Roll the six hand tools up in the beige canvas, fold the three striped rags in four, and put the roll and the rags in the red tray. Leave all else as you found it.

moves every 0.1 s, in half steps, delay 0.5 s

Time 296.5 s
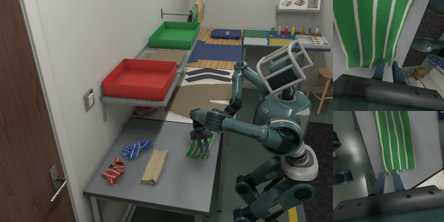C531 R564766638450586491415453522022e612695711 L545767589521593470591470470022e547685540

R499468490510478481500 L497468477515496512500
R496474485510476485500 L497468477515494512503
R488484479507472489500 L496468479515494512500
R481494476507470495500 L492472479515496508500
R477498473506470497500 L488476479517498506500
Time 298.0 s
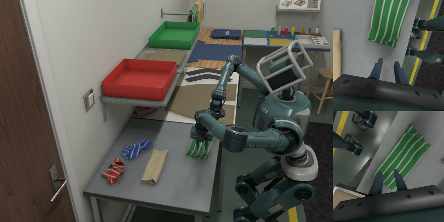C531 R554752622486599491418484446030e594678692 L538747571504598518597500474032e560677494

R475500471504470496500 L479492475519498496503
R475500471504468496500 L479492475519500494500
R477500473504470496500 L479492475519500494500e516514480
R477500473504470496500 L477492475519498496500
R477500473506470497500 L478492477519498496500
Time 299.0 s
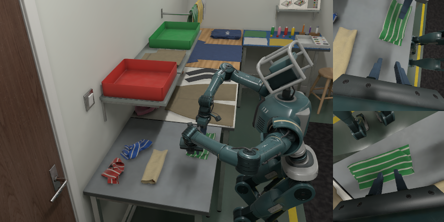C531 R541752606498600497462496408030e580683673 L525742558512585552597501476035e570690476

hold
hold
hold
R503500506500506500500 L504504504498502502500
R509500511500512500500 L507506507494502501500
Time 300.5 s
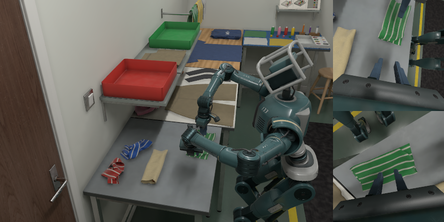C531 R543752608501600498451499413030e579682672 L526744559512586550597501474032e570691475

R521502527498532500500 L516512516487502505500
R521502527498532498500 L518512518488502503500
R521504527498532498500 L516512518486502502500
R521504525500532498500 L516512518485502504500
R521502525500532498500 L518512518487502505500e487476529
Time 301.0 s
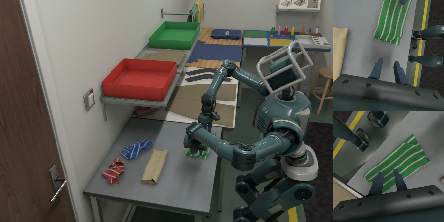C531 R549753615501600497426499432030e584680679 L531748563510592539596501472032e566688479

R519502524498532498500 L516512516487502505500
R519502526498532498500 L516510516487502505500
R521502527498530498500 L516510518488502503497
R523506525498532500500 L516512518486502502500
R524510523500532500500e524490519 L516516518485502504500
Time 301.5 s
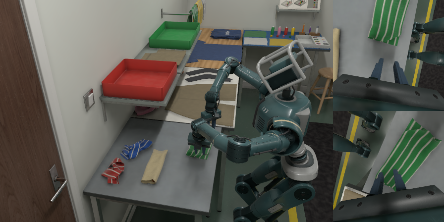C531 R555754622501600495409499458027e589679687 L536751568507596526596501471029e562684486

R522516519500532498500 L516518518490502503500
R522522517498532500500 L514520518492502503500
R526526517498532500500 L512522519
R526524517498532500500 L512526519
R522522515500528500500 L510526517
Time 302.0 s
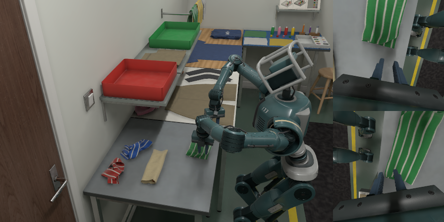C531 R561755629500600493401499488027e596678694 L540755573504599513595500469026e558679495

R519520512500524500500 L508524515
R515516512500520500500 L505518511
R511512507498514500500 L503514508
hold
R502502500500502500500
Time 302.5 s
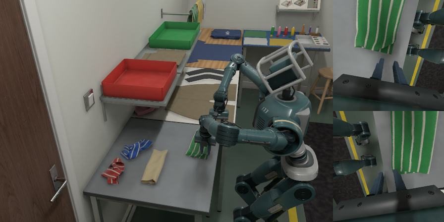C531 R567761634498600492402500518027e601679699 L544761578503600508595500468026e554678504

hold
hold
R500502500 L500502500
R500508500 L500506500
R500514498 L502510500
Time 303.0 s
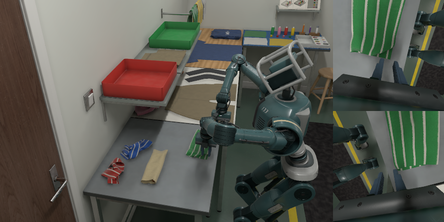C531 R570765636497600491405500531027e604680702 L545765580503600508595500468026e552680507

R500518498 L502510500
R500520498 L500510500500498500500
R500522498500500498500 L500510500
R496520498e487500490 L500512502
R492516501e489502491 L500514502
R485508504 L500512500
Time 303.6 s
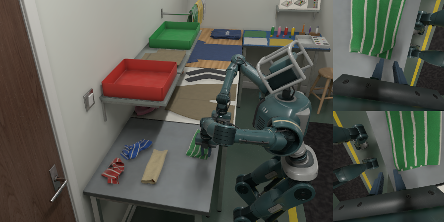C531 R570766636497600492405500531027e603681702 L545766580503600508595500468026e552680508

R481502506 L500510500
R479500508 L500510504
R477500507 L497510506
R477500507 L495506507
R477500505 L495502509
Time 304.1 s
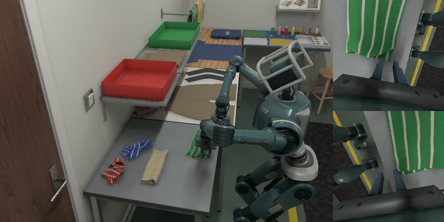C531 R569771636498600492405500531027e600682700 L545769581502600508595500469026e551682508

R479500506 L495500511
R483500506 L495500509
R487500505 L495500505
R492500503 L498500504
R494500503
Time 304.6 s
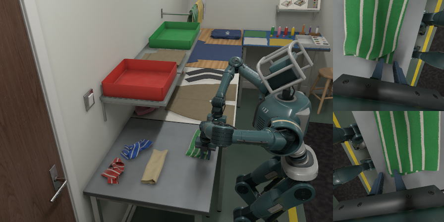C531 R564772638498600492405501531027e599684700 L545771582503600508595500469026e550683510

hold
R500500500
hold
hold
L500502500
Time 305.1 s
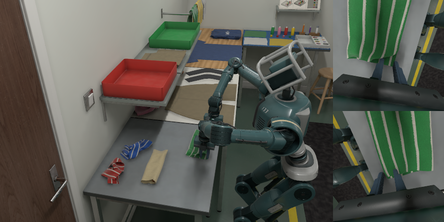C531 R560772639498600492405501531027e598685700 L543771584502600508595500469026e549684512

L500504502
L500506502
L500506500
L500506500
L500506500500500500495
hold
L498506500
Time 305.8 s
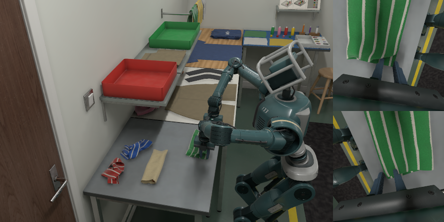C531 R559772639498600492405500531027e598685700 L543772584503600508595500469026e549684512

L496506500500500498497
L496506502500500500493
L496506502
L496506500500500500497
L496504502
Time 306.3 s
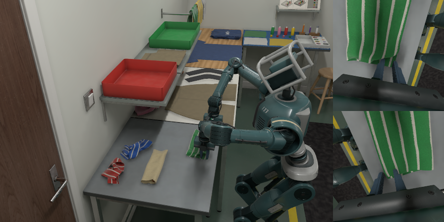C531 R559772639498600492405500531027e598685700 L543772584502600508595500469021e549684513

L496504500500500500497
L496506500
L496506500500498500497
L496506502
L496506502500500500505
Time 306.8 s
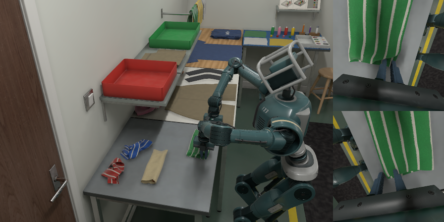C531 R559772639498600492405500531027e598685699 L543772584503600508595500469012e549685513

hold
L496504500
L494506501
hold
hold
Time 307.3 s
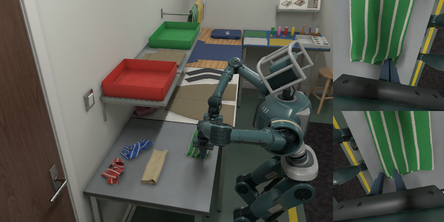C531 R559772639498600492405500531027e598685700 L542772585502600508595500469001e549685513

L498504500500500498495
hold
L500506498500500500500
hold
hold
